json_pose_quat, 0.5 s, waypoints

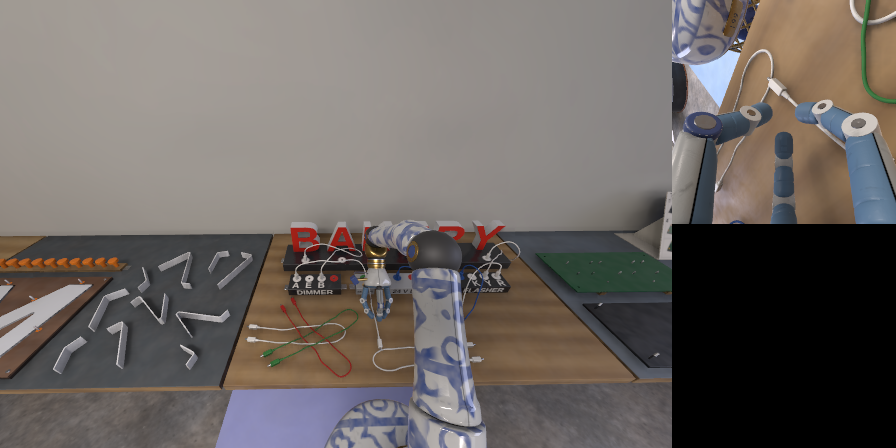R 444 6 61, -68 1 -73, 73 -2 -68, 25, tips 0 -20 146, 18 10 146, -18 10 147. Base. Camera 28 149 714, 82 -2 -58, -2 -100 0
{"arm": {"position": [0.444, 0.006, 0.061], "rotation": [0.257, -0.666, -0.651, 0.258], "gripper": 0.025, "thumb": [0.000, -0.020, 0.146], "index": [0.018, 0.010, 0.146], "middle": [-0.018, 0.010, 0.147]}, "base": [0.000, 0.000, 0.000]}

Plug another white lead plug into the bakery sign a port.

{"arm": {"position": [0.388, 0.008, 0.021], "rotation": [0.257, -0.667, -0.650, 0.258], "gripper": 0.024, "index": [0.017, 0.010, 0.146], "middle": [-0.017, 0.009, 0.146]}}
